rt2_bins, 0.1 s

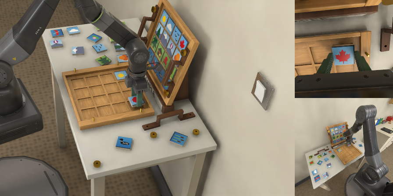R 526 -216 864, 2 -5 -100, -20 -98 4, 53. Base. Camera -175 -1270 2019, 43 60 -67, 85 -52 8

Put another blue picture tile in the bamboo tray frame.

0 128 128 128 128 128 128 155 128 128 128
